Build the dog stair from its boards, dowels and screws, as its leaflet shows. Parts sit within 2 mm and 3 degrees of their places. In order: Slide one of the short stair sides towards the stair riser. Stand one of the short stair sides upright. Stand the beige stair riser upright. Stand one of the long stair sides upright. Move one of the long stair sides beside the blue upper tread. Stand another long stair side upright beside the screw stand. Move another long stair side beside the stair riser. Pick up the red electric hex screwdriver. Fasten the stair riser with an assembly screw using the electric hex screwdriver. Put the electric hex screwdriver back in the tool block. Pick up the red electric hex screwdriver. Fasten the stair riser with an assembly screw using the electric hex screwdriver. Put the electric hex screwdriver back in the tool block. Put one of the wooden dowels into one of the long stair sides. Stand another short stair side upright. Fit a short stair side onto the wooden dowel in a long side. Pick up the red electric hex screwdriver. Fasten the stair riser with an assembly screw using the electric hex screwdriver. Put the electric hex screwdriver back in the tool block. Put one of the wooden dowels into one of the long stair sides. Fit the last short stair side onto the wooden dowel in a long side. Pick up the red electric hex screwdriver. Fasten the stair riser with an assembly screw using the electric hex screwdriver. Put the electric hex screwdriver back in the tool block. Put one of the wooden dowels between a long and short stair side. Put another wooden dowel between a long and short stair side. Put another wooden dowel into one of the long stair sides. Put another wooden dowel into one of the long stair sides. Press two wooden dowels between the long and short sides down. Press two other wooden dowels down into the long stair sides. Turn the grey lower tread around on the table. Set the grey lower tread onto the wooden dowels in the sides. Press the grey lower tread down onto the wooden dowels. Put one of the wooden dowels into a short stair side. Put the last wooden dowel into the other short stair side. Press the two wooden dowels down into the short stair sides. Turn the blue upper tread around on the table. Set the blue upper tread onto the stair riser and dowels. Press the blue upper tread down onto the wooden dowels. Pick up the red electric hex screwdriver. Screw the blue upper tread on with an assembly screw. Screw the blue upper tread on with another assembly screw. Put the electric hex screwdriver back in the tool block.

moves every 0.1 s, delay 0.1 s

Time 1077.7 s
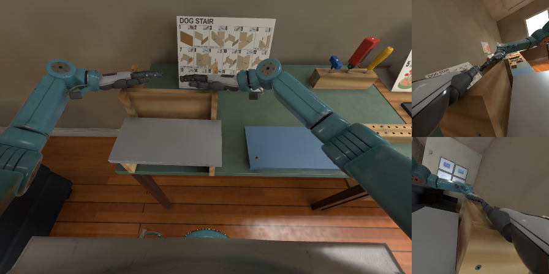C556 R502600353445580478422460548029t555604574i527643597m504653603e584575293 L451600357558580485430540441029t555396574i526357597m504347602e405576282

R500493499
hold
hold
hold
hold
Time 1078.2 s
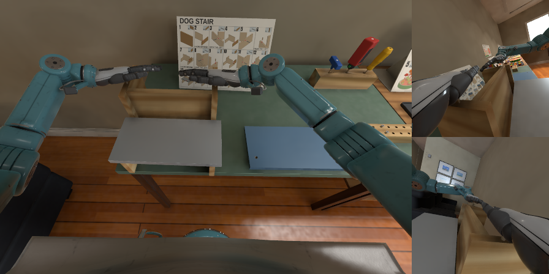C556 R501596353442579478424458549029t555604574i527643597m504653602e584575293 L452596357560579486431542441029t555396574i526357597m504347602e405576282

hold
R499502500
R499502500 L501502500
hold
hold
hold
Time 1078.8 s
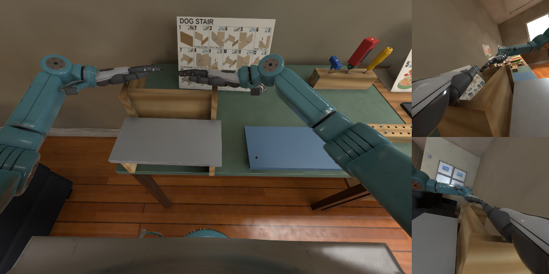C556 R501596353442579478424458549029t555604574i527643597m504653603e584575293 L452596357560579486431542441029t555396574i526357597m504347602e405576282

R500493500 L499493500
R501486500 L499485500
R501483500 L499482500
R501486500 L500486500
R500492500 L500492500
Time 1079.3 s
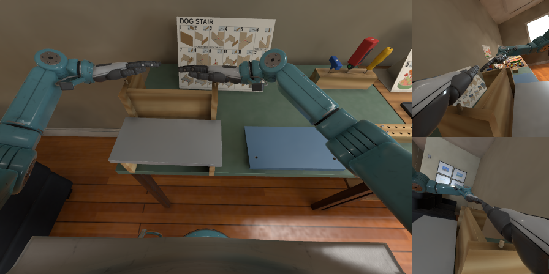C556 R501591353442579478424458549029t555604574i527643597m504653602e585573294 L452590357560579486431542441029t555396574i526357597m504347602e404574282

R500497500
L500500500
hold
hold
hold
R505488500 L496489500
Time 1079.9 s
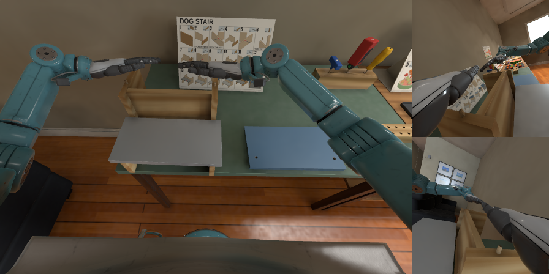C556 R501589353442579478424458549029t555604574i527643597m504653602e585573294 L452589357560579486431542441029t555396574i526357597m504347602e403574282

R510475499499500499500e512486503 L492478500
R518465498499503497500e522481502 L490468500500497501500
R524465496499507495500e529481498 L490466500499494504500
R529472494499511493500e534482492 L493469499499491506500
R530482493498514492500e535482489 L497474499498489508500
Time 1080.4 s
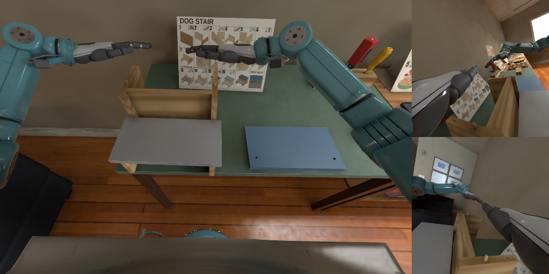C556 R511574352446582482426464556029t555604574i527643597m504653602e597564294 L447574357557582489434538436029t555396574i526357597m504347602e398568282

R530489492497516491500 L499480497498487509500
R530490493498516490500 L500484496498487509500
R530489493498516490500 L501486494497487509500
R530489493497516490500 L501486492497486510500
R530490493497516490500 L501487489498486510500
